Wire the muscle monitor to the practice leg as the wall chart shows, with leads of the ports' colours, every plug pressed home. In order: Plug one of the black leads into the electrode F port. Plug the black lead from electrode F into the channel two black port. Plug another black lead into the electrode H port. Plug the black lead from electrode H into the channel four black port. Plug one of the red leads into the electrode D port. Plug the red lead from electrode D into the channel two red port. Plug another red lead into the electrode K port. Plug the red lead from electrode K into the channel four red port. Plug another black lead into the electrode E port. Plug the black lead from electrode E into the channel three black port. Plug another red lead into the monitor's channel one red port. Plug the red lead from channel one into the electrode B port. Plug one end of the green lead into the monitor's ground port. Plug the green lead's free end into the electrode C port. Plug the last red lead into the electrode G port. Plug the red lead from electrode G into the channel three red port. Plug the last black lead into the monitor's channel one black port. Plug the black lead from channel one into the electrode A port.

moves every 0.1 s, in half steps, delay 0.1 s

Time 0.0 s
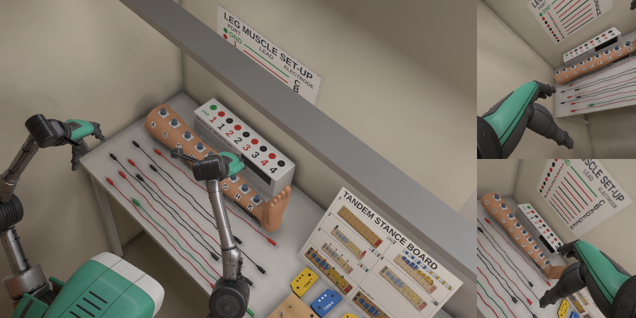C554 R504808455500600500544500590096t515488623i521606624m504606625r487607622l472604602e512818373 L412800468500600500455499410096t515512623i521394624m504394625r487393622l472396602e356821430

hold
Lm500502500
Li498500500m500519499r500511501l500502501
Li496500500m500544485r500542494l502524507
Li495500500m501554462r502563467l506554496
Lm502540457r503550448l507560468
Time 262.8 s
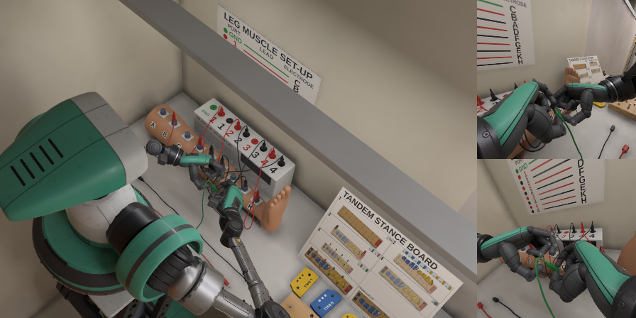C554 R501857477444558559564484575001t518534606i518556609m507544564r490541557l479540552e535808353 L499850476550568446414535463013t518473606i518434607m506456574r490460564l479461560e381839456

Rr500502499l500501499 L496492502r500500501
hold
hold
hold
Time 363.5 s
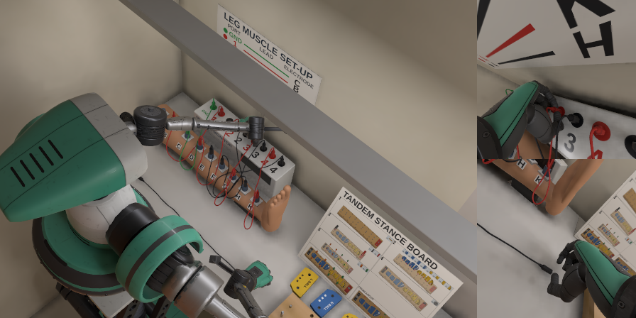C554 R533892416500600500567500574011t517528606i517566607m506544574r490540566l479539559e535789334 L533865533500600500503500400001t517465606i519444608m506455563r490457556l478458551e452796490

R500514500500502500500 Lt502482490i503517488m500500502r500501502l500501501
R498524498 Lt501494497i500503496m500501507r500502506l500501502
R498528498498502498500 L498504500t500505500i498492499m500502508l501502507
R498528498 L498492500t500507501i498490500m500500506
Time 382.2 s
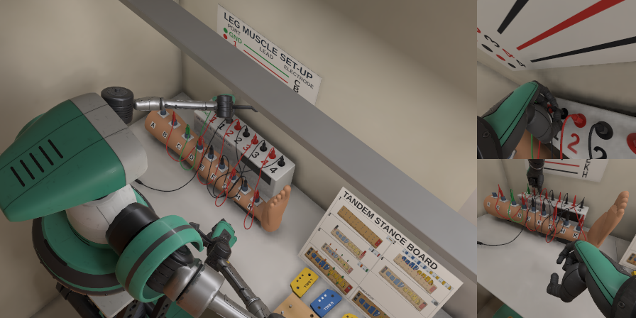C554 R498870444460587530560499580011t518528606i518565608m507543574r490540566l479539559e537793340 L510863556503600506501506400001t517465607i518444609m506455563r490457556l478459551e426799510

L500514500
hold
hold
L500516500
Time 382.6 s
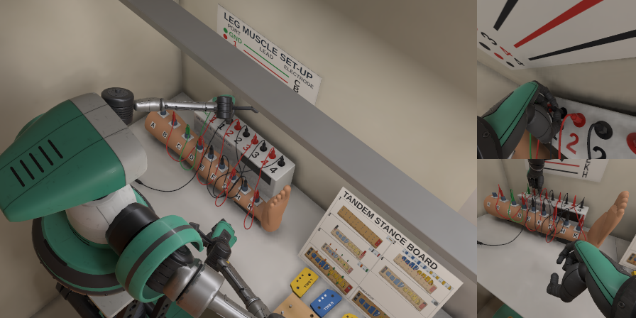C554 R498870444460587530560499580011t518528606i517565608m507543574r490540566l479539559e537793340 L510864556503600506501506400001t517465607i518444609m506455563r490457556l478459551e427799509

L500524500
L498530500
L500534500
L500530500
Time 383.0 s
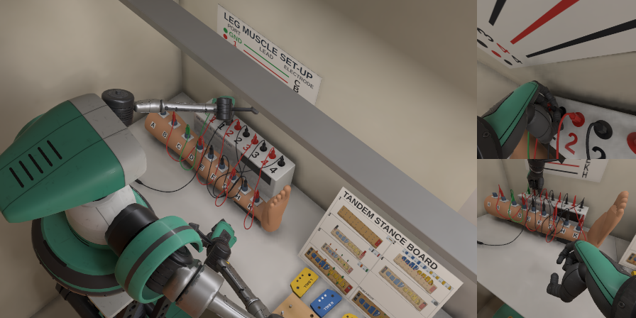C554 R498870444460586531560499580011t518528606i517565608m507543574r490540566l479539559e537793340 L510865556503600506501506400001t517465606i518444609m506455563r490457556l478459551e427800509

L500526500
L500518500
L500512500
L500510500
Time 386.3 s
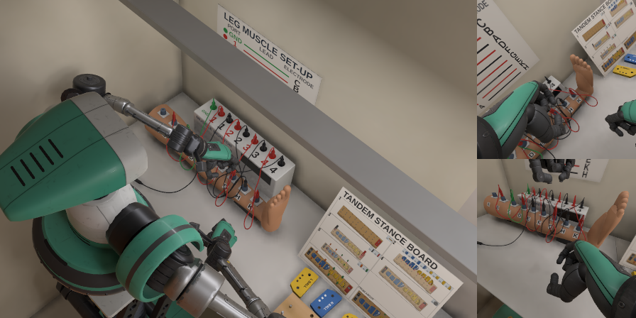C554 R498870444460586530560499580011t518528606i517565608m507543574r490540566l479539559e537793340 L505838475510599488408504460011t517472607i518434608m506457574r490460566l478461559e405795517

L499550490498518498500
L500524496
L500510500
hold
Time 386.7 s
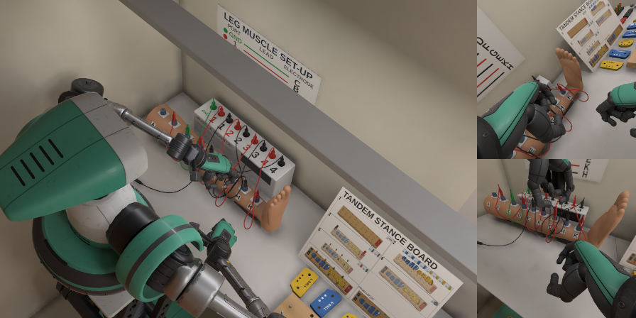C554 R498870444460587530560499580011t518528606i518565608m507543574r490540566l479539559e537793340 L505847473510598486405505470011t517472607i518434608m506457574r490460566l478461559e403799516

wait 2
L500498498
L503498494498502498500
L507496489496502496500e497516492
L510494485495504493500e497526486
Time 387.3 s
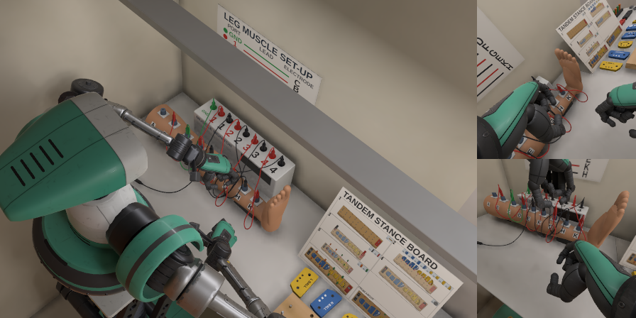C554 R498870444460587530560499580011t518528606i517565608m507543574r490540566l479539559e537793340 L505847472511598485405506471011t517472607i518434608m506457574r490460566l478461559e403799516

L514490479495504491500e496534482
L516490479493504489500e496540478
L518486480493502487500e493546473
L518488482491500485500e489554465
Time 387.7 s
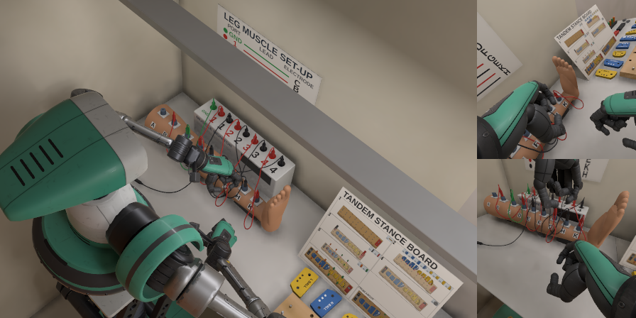C554 R498870444460586530560499580011t518528606i518565608m507543574r490540566l479539559e537793340 L508845468516597480404510473011t517472607i518434608m506457574r490460566l478461559e402806512

L517486488492498483500e484558458
L514488497492496483500e479560450
L511492509492492483500e473562443
L504498520491488485500e468562435
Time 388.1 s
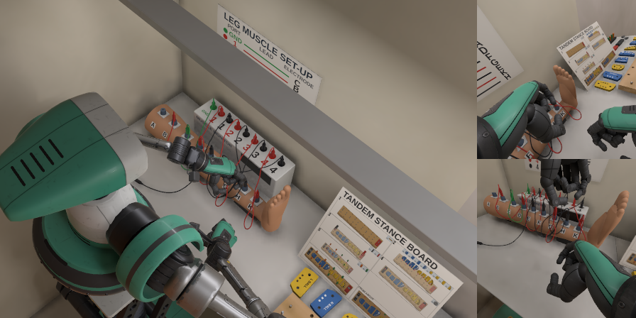C554 R498870444460587530560499580011t518528606i517565608m507543574r490540566l479539559e537793340 L512842466527593475407519470011t517472607i518434608m506457574r490460566l478461559e399817504

L497508534493484487500e463560428
L487516547495480489500e457554422
L474530560497476494500e452548415
L459546570498474498500e446542410
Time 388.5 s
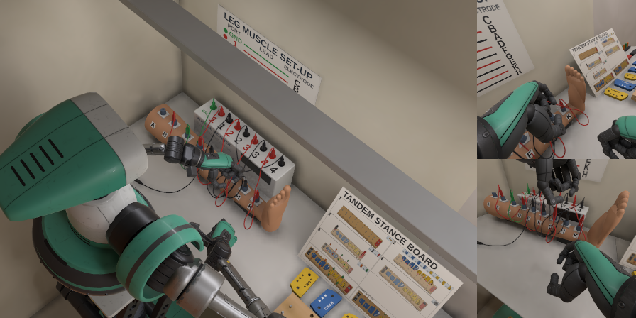C554 R498870444460587530560499580011t518528606i517565608m507543574r490540566l479539559e537793340 L512844474538589474413525458011t517472607i518434608m506457574r490460566l478461559e392829491

L442560577500472502500e443534406
L424572581501470508500e443524406
L406580579505468515500e441514406
L390588574506468519500e443506406
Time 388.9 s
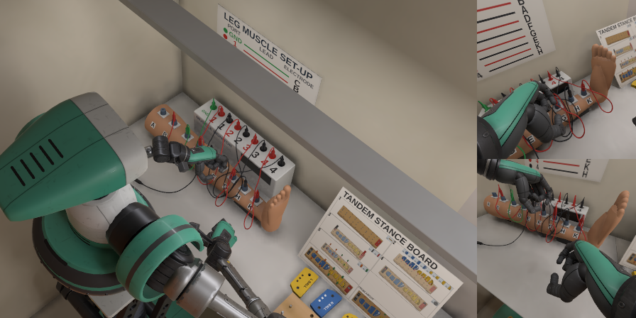C554 R498870444460586530560499580011t518528606i517565608m507543574r490540566l479539559e537793340 L499857490540590481422522442011t517472607i518434608m506457574r490460566l478461559e380836472

L377590566508470523500e445498408
L366590557507474527500e448490415
L361582547507476529500e451482421
L360576537505478529500e457478429
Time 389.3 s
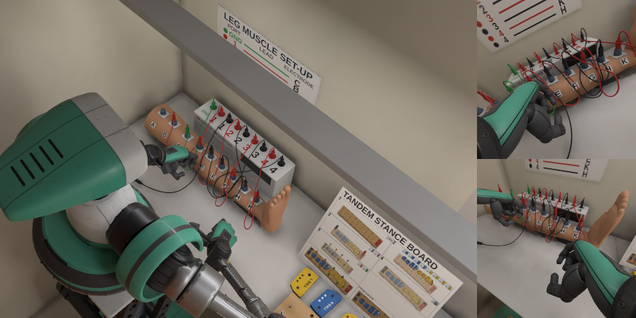C554 R498870444460586530560499580011t518528606i517565608m507543574r490540566l479539559e537793340 L473875504527596492432514428011t517472607i518434608m506457574r490460566l478461559e368835455

L367564527505482529500e462476436
L375554520505486527500e469478445
L392542514506488523500e474478453
L411532507504492520500e479482464
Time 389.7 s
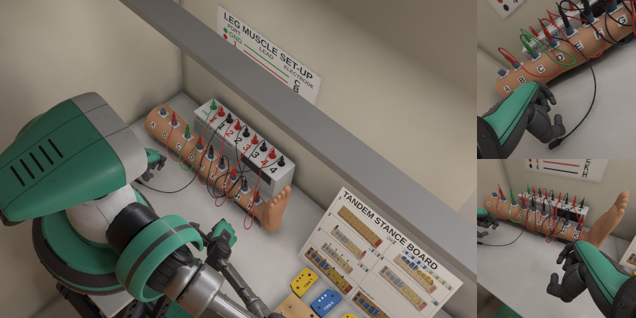C554 R498870444460586530560499580011t518528606i517565608m507543574r490540566l479539559e537793340 L445888509510600498439505421011t517472607i518434608m506457574r490460566l478461559e360830442

L433520504502494516500e486486475
L458512502501496510500e492492483
L480506502
hold
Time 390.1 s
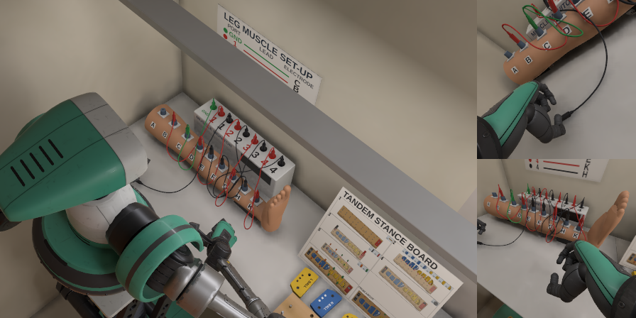C554 R498870444460587530560499580011t518528606i517565608m507543574r490540566l479539559e537793340 L433892510501600500442500418011t517472607i518434608m506457574r490460566l478461559e356827436

hold
hold
hold
L496508496500496502500
L491520491500494502500
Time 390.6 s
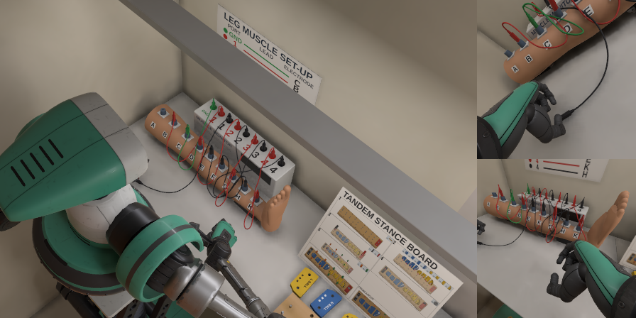C554 R498870444460587530560499580011t518528606i518565608m507543574r490540566l479539559e537793340 L432892510500600500443500418011t517472607i518434608m506457574r490460566l478461559e356827436

L491530491500494502500
L492532495500496500500t501498500i500503500
L496524498t500495500i500505500
L498516500500498500500t500496500
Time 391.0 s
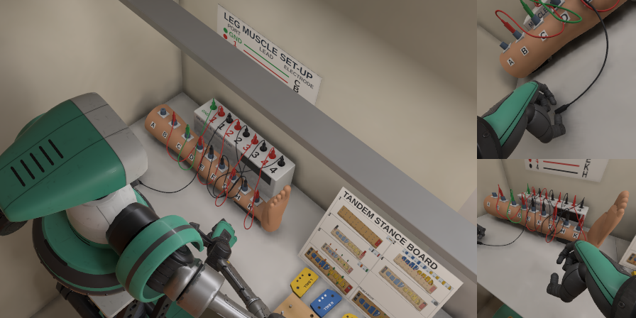C554 R498870444460587530560499580011t518528606i518565608m507543574r490540566l479539559e537793340 L430898509500600500446499416010t517471607i518435608m506457574r490460566l478461559e358828433

Lt500497500i500505500
Li501505500
Lt501498500i501505500
Lt500498500i500505500
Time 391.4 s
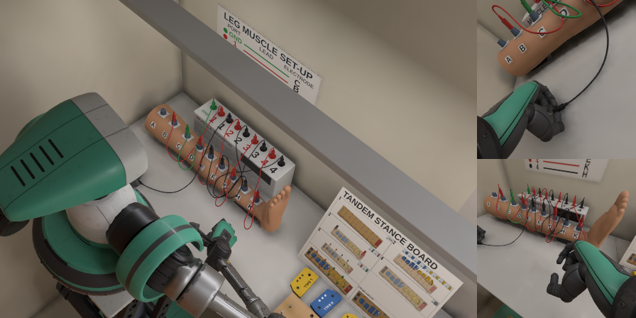C554 R498870444460587530560499580011t518528606i517565608m507543574r490540566l479539559e537793340 L430899509499600500446499416003t517467607i518442608m506457574r490460566l478461559e359828433

Li500501500
Lt500499498i500502498l501500500
L500498500t501498497i501503497m500500498r500500497l501500498
L500492500m500500497
L502482498t500496498i501505498m500500497r500500497l500500497
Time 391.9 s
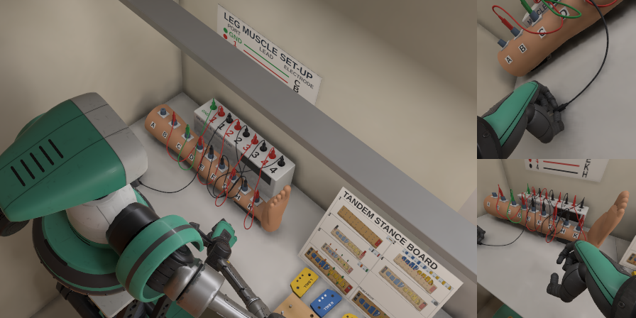C554 R498870444460587530560499580011t518528606i517565608m507543574r490540566l479539559e537793340 L430899509499600500446499416001t518466606i519443607m507457573r490460565l479460559e359828432

L504472496498502498500m500500497r500500497
L519456494495506493500t500495498i501506498m500500497l500500498
L533442489489512489500t500494498i501507497m500500497r500500497l501499498
L554434481483516484500m500500497r500500497l501499498
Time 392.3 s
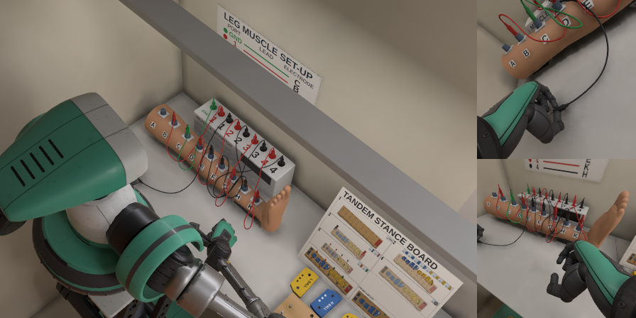C554 R498870444460586530560499580011t518528606i517565608m507543574r490540566l479539559e537793340 L432894508501600498445499417000t518466606i519444608m507456569r491460562l479460555e357827433

L569432475480518482500
L579436470478518482500m500500497r499499497l500500498
L583440468478518482500
L588446466478520482500
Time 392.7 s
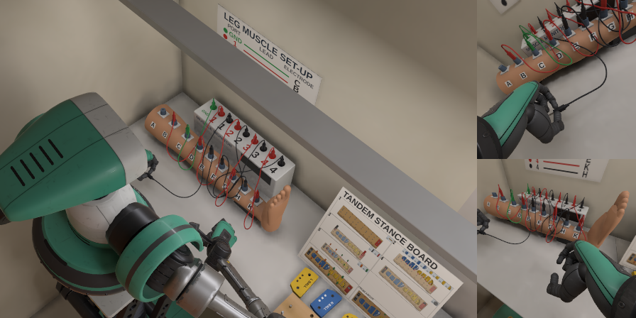C554 R498870444460587530560499580011t518528606i518565608m507543574r490540566l479539559e537793340 L445880503512598485435496424000t518466606i519444608m507456566r490460559l479459553e355828442

R500498502 L590450465478520480500m500499498r500499499l500499499
R503488508504502500500 L592452465478518480500
R508476517510502499500 L592454465478518480500
R515456532520504498500 L594458463478520482500m500499499r500499499
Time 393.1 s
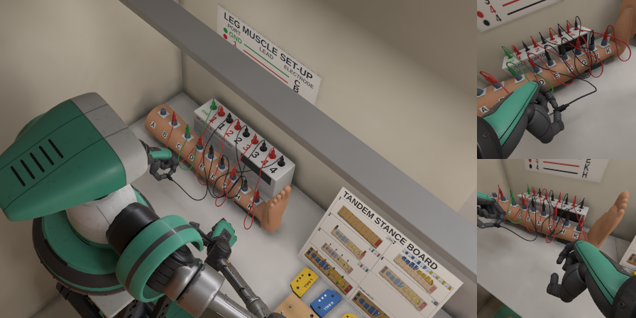C554 R498869445460586531560499580011t518528606i518565608m507543574r490540566l479539559e537793340 L463870495521593468425494434001t518466606i519444608m507456563r490459557l478459552e363833451

R520440546528504497500 L594460463478520482500
R522432558534506497500 L594464461478518480500
R521434568536506498500 L594466459478518480500
R513448574536506498500 L590474459480518482500e575516511
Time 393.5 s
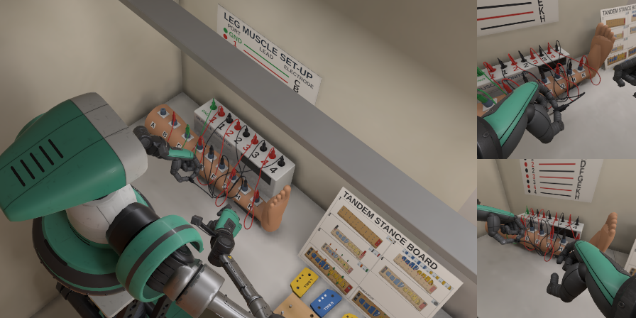C554 R502858454463580547562483577011t518528606i517565608m507543574r490540566l479539559e537794340 L483861487527583452416495446001t518466606i519444608m507455562r490458556l478458551e376838459

R507464575534508497500 L584480460482516482500
R502482560526506497500e491546533 L563488468485512487500
R498496540518504498500e492534525 L540494478491506491500e525500512
R496502520 L519498490494502495500e507498513
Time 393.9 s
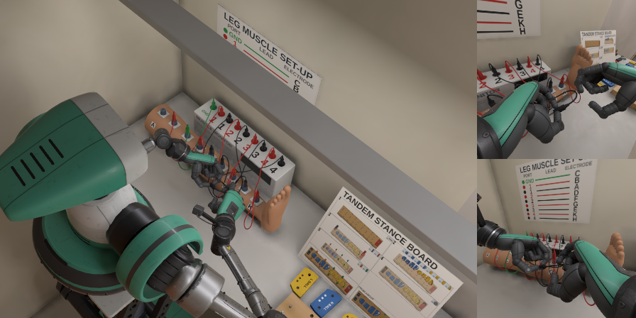C554 R504849469467568566564466568011t518528606i517565608m507543574r490540566l479539559e536802345 L499857478529573438410499456001t518466606i519444608m507455562r490458556l478458551e390840461

hold
hold
hold
B500504500
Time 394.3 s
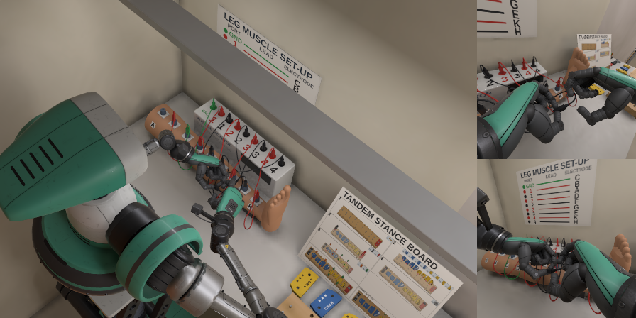C554 R504850472468565568565463566011t518528606i517565608m507543574r490540566l479539559e535804347 L502856477530571436410499457001t518466606i519444608m507455562r490458556l478458551e390840463

B500513500
B500526500
B499537500
B499545500
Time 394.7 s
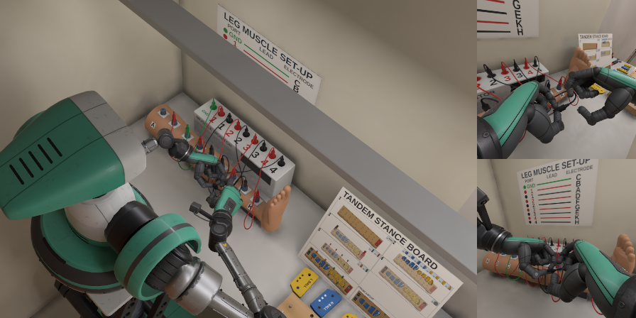C554 R502850474467565569565463566011t518528606i517565608m507543574r490540566l479539559e531804351 L499856479529571436410499457001t518466606i519444608m507455562r490458556l478458551e387840466

B499547500
B500544500
B500536500
B500524500
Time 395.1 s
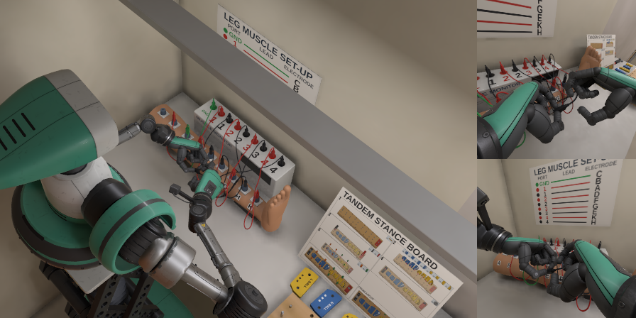C554 R486850488468566568565463567011t518528606i517565608m507543574r490540566l479539559e518804363 L484856493530571436410500457001t518466606i519444608m507455562r490458556l478458551e374840479

B500511500
hold
hold
hold
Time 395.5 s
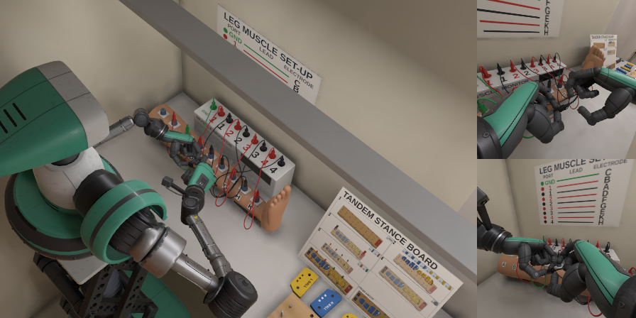C554 R482850493468566568565463566011t518528606i517565608m507543574r490540566l479539559e514804368 L480856498530571436410499457001t518466606i519444608m507455562r490458556l478458551e369840483

hold
hold
hold
hold
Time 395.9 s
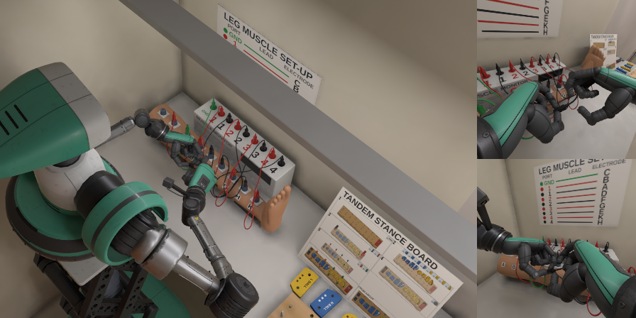C554 R483850492468566568565463566011t518528606i517565608m507543574r490540566l479539559e514804368 L480856497530571436410499457001t518466606i519444608m507455562r490458556l478458551e369840483

hold
hold
hold
R499504506504500502500 Lt500493497i502508495r500499500
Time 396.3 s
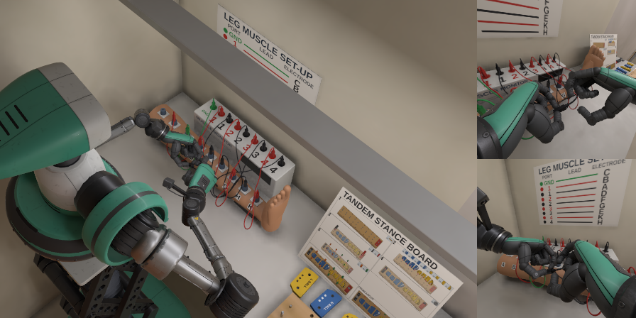C554 R483850492468565568565463566011t518528606i517565608m507543574r490540566l479539559e514804368 L481856497530571436410499457001t518466606i519444608m507455562r490458556l478458551e369840483

R501508508507500507500 Lt500492496i502509494
R501514514509500509500 Lt500491496i502510494
R500518518511500509500
R494520520507500507500
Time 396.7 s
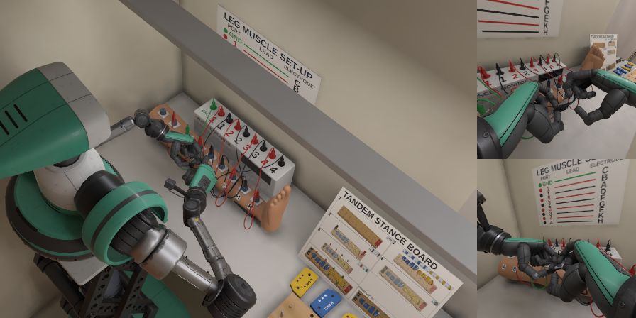C554 R483851494465561571566462565011t518528606i517565608m507543574r490540566l479539559e512807368 L480856497530571436410499457001t518466606i519445608m507455562r490457556l478458551e369840483

R490518519t499503501i500497500
R490512517t500505501i501495500
R493510511t500504500i501495500
Rt500503500i501494500
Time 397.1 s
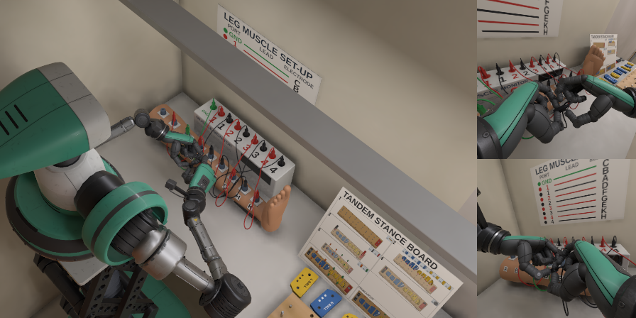C554 R482854498463558573567462564008t518531607i518563608m507543574r490540566l479539559e510812371 L480856497530571436410499457001t517466607i520445608m507455562r490457556l478458551e369840483

Rt499497500i500495500
Rt500497500i500495500
Ri500494500 Lt501493497i500507495
R498500502 Lt501498499i500502499
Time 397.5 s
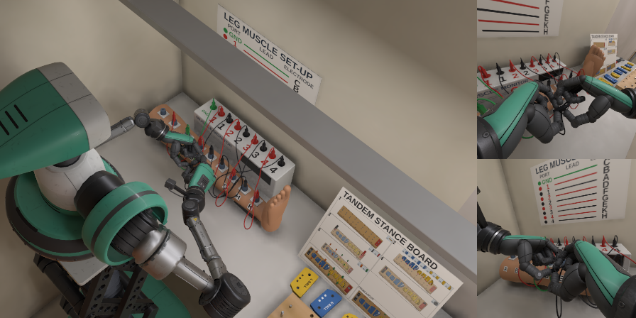C554 R481855498464558573567462564006t517530607i518558608m507543574r490540566l479539559e509813371 L480857497530571436410499457001t517466607i520445608m507455562r490457556l478458551e369840483

Ri501494499 L502494500t500501500i500499500
Rt500502499i500498499 Lt500501500i500498500
R498500500t500506498i501496497m500500499r500500499l500500499 L502492500t500502500i500497500
Rt501509497i502493496m500500497r500500497l500500497 L497486508t500503500i500497500
